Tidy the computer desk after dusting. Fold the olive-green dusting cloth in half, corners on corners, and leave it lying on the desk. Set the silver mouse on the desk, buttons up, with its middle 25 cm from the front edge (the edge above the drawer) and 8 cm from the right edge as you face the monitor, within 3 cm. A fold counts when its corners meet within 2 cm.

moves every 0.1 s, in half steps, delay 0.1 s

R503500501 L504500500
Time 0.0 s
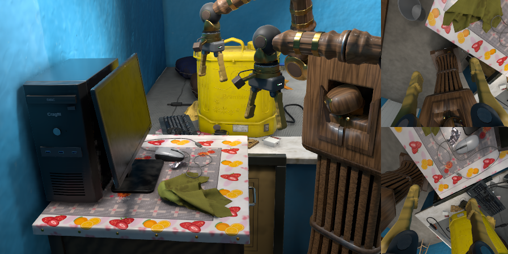C521 R517584588501600500439501579100e583500561 L546592496500600500439500579100e612538457

R504500503
R505504506501502497500
R511512508504506494500e469510495 L504498503
R518522514507510488500e461510501
R525532519512516483500e457510507
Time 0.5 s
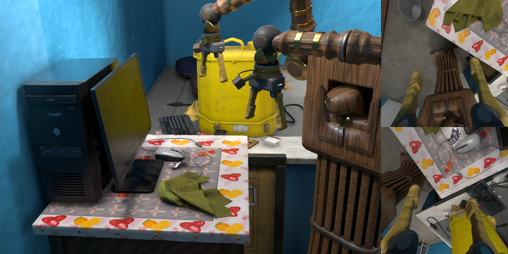C521 R517585588502600501440501580100e582500561 L546592496500600500439500579100e612538457

R530540526517518479500e450510511
R535546528522522476500e443510516
R538552533526524476500e437512521
R539556535531524476500e431514526
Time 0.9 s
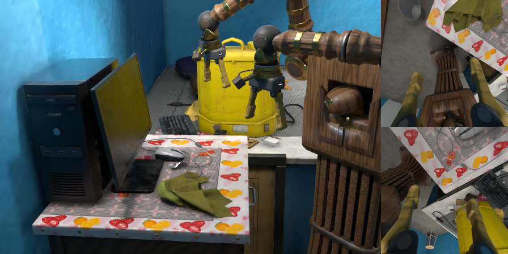C521 R522592592515598509449500586100e577500566 L546592496500600500439500579100e612538457

R540560537534524477500e426516531
R534560535538522482500e424520536
R529560533539520488500e421522540
R520560528539516497500e421526544
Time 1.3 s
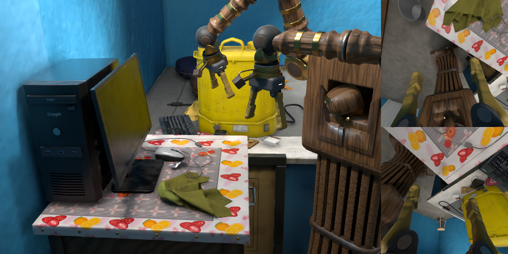C521 R527600596528594522458492591100e571500571 L546592496500600500439500579100e612538457

R512562521537512504500e420528547
R501562511533508513500e421532549
R489562496526506521500e422536550
R479562483516506530500e426540553
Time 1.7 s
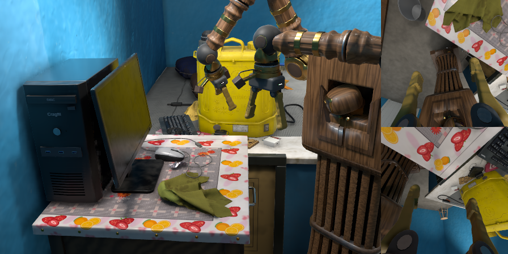C521 R529610600531587538465473590100e562502581 L546592496500600500439500579100e612538457

R471562467508506536500e428544554
R466560452500506542500e431546555
R463554436490508545500e435548553
R461548423480510547500e438548552
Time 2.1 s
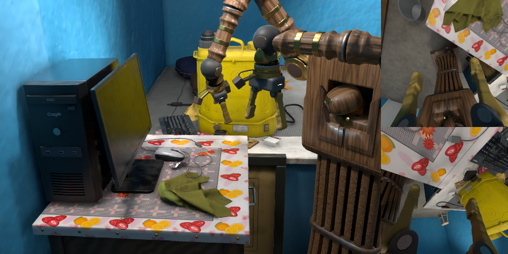C521 R525620596518588544473461588100e554506591 L546592496500600500439500579100e612538457

R461538414471512545500e444548549
R465530408465512543500e447548547
R470520404463514538500e452548543
R473510406461514534500e455548537
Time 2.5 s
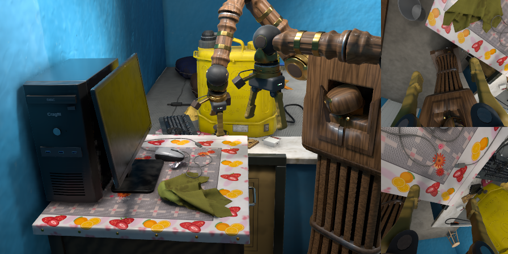C521 R519627583498594533487467593100e548511601 L546592496500600500439500579100e612538457

R478502411461516530500e461546530
R482496420463514524500e465542523
R487494431466512521500e468538517
R490492443472510516500e471534509
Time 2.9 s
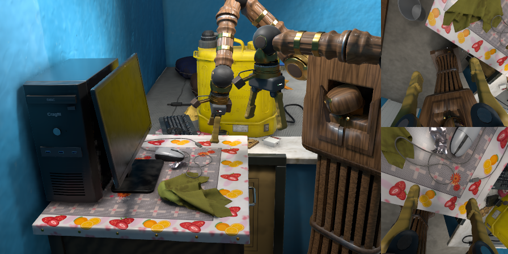C521 R514629567482598513500487599100e543517610 L546592496500600500439500579100e612538457

R494492459477508511500e474528501
R497494475e478522495
hold
R501496497
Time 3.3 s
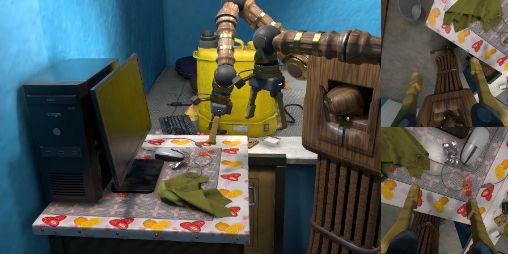C521 R512628560477597503504498600100e542519612 L546592496500600500439500579100e612538457

R503498501498500501500
hold
hold
hold
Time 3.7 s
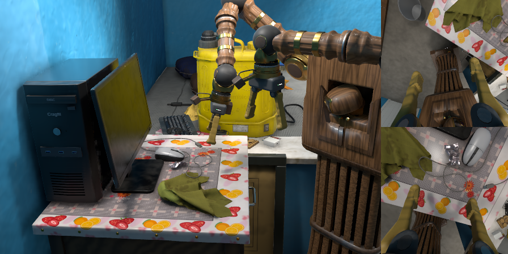C521 R512628559476597501504500600100e542520613 L546592496500600500439500579100e612538457

hold
hold
R503498505
R505498506
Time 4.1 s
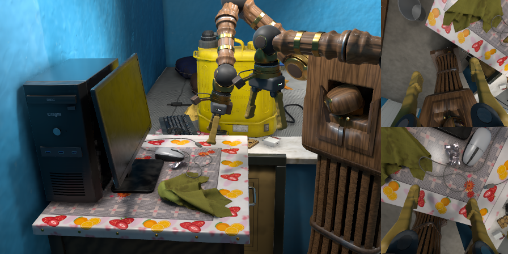C521 R512628560476597501504500600100e542520613 L546592496500600500439500579100e612538457

hold
hold
hold
R502498504
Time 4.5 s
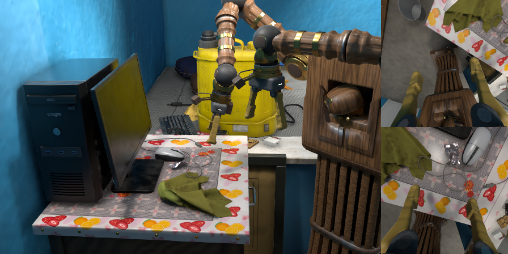C521 R513628560476597501504500600100e543519613 L546592496500600500439500579100e612538457

hold
hold
Le486524502
Le480542496
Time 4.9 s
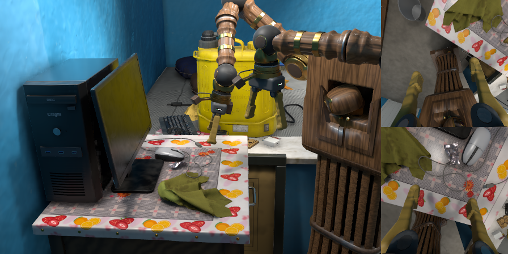C521 R513628560476597501504500600100e543519613 L546592496500600500439500579100e612538457

L504500503e476560491
Le472572491
L497508504497500504460e471572496
L484532508492500511460e471562505
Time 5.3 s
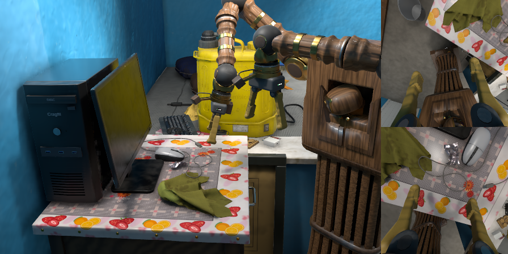C521 R513627560476597501504500600100e543519613 L546592496500600500439500579100e610544455

L467562514487502519460e472556511
L450592520480504527460
L438610523476504534469
L432620524472504538500
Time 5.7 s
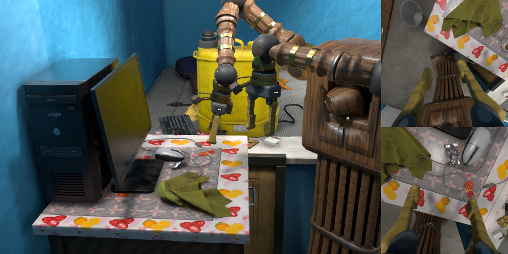C521 R513628560476597501504500600100e543519613 L542599497492600494440500580044e607551456

L429624527471506541500
L427624528471506541500
L429622527472506540500e461586552
L430620525475506536500
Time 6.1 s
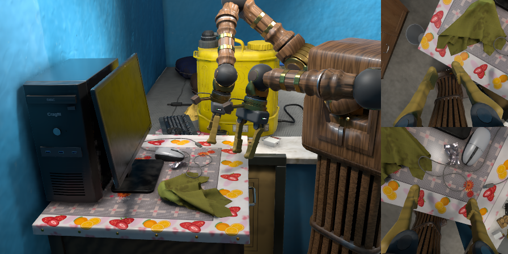C521 R513627560476597501504500600100e543519613 L529621501470593478441500581032e600561464

L435614522480504532500
L441604519484504523500
L450588515490504516500
L462566509
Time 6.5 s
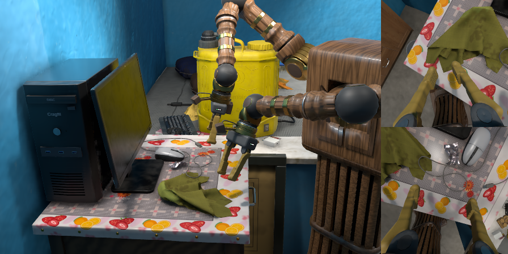C521 R513627560476597501504500600100e543519613 L518639505456585469443500582032e596572473

L476544505
L488524503499500503500
L496510502
hold
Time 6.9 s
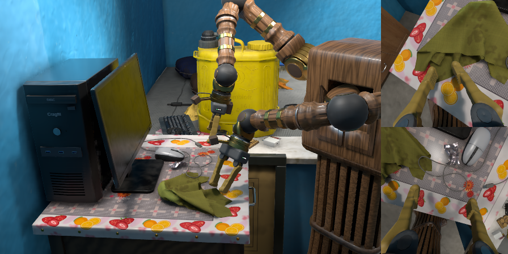C521 R513627560476597501504500600100e543519613 L514646506454583468444500583032e595576477

hold
hold
hold
hold
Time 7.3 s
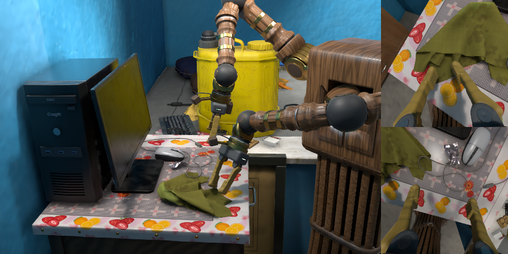C521 R513627560476597501504500600100e543519613 L514647505454583468444500583032e595577477

L505496502
L508496503
hold
hold
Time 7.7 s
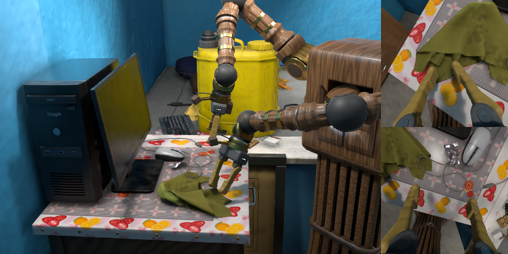C521 R513628560476597501504500600100e543519613 L514647506454583468444500583032e595576477

hold
L500514500
L498530501
L498538501
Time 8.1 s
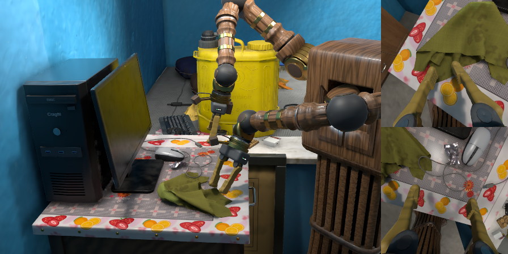C521 R513627560476597501504500600100e543519613 L514647506454583468443500583032e595576477

L500534500
L503524501
L504518500
hold
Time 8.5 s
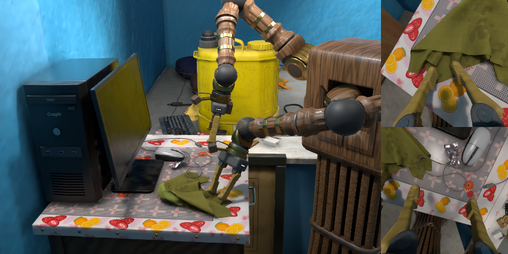C521 R513627560476597501504500600100e543519613 L513653505454583468443500582032e594580478

hold
hold
L504504500502500499490
L504504500502500499490
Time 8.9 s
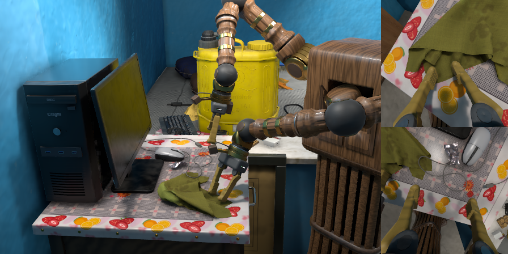C521 R513627560476597501504500600100e543519613 L513653505453583468444500583032e594580479

L504504500500500500490
L504504503499500498490
L504504503499500498490
L504502503500500500494
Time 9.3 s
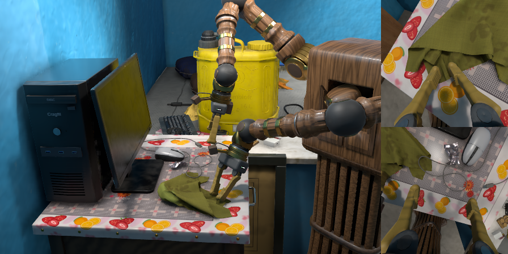C521 R513627560476597501504500600100e543519613 L513654505454583468444500583012e595581479

L504502500500500500495
L504500500
L504500500500500500495
hold
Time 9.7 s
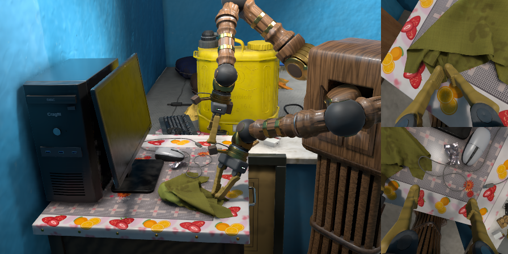C521 R513627560476597501504500600100e543519613 L513654506454583468444500583002e594581479

hold
L504500500
hold
hold
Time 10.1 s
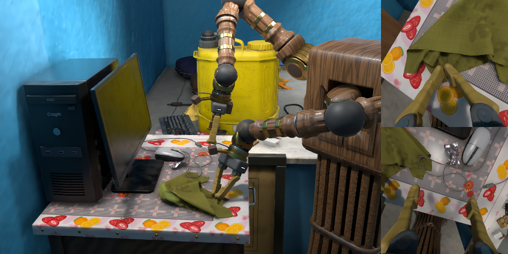C521 R513627560476597501504500600100e543519613 L513654506454583469444500583002e594581479

hold
hold
hold
hold
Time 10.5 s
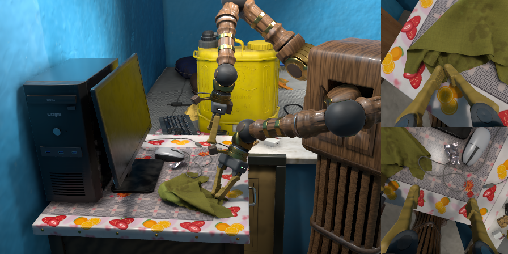C521 R513627560476597501504500600100e543519613 L513654506454583469444500583002e594581479

hold
hold
hold
hold
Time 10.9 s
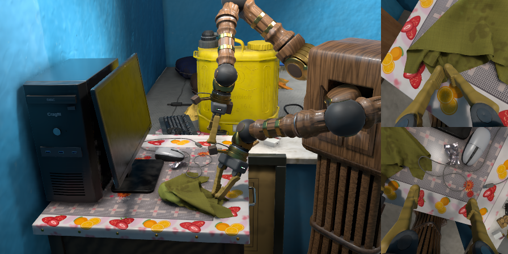C521 R513627560476597501504500600100e543519613 L513654506454583469444500583002e594581479

R505500496501500502460 L507484492
R508504485500502504460 L509466482500504500500
R513508472501502506460 L511454464500512500500
R517516456502504508460 L515454448500522500500e522480430
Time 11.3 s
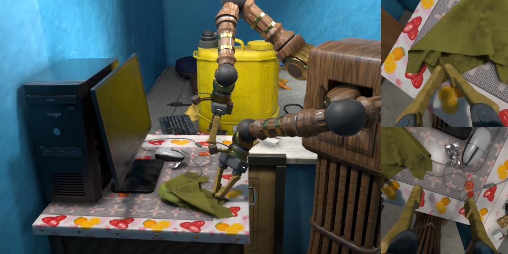C521 R513628559476597501505500600083e542519612 L514652505453583469444500583002e595579477

R520522444501506511463 L518462431499532498500e535484410
R522530434501506511500 L521472419499542498500
R524532429501508511500e473528378 L522480412500548500500
R525534426501508511500e475534379 L524484411500552500500
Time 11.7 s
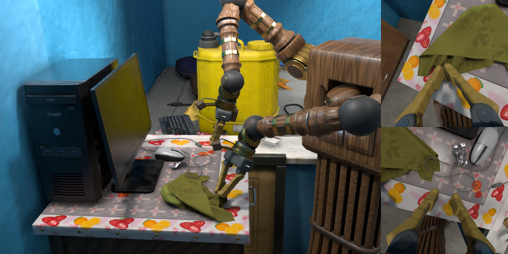C521 R515631551471596503507499600026e540518599 L515646495450583476457500590001e599574464

R524532429499508512500 L524486411500550500500
R521530432499506512500 L523486418500548500500
R519526447500504509500 L521490432500540500500
R516520459499504507500 L516490450500530500500
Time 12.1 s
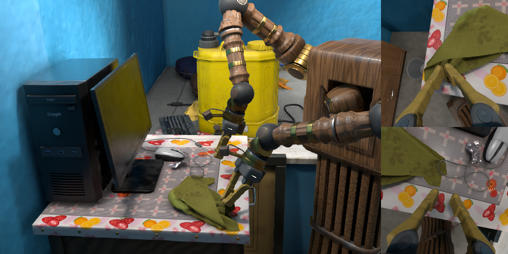C521 R518636540465594505512499599026e538521582 L518644481445583490483500598002e609571448

R511512477 L511494472
hold
hold
hold
